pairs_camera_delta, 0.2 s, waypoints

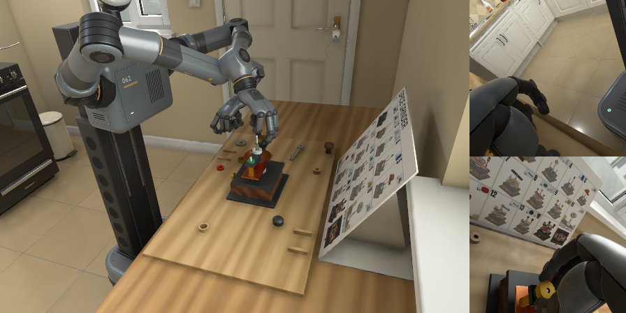R 79 -56 968, 1 91 41, 58 33 -74, 19, tips 16 30 123, 25 65 124, 6 65 124, -13 42 57. L -20 -87 1225, 7 85 53, 78 -38 50, 30, tips 17 -15 108, 27 -78 109, 6 -44 74, -13 -40 66. Base. Camera 610, -7 -85 -52

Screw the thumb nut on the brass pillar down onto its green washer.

R: position x=+2 y=-1 z=-1 rotation rx=-0.3 ry=+22.6 rz=+10.3 grip=-15 thumb thumb_x=+2 thumb_y=+12 thumb_z=-3 index index_x=+0 index_y=-5 index_z=-1 middle middle_x=+0 middle_y=-6 middle_z=-2 ring ring_x=+0 ring_y=+0 ring_z=+0 | L: position x=+0 y=+0 z=+0 grip=+1 thumb thumb_x=+0 thumb_y=+1 thumb_z=+0 index index_x=+0 index_y=+0 index_z=+0 middle middle_x=+0 middle_y=+0 middle_z=+0 ring ring_x=+0 ring_y=+0 ring_z=+0 | base forward=+0 left=+0 turn_left=+0.0
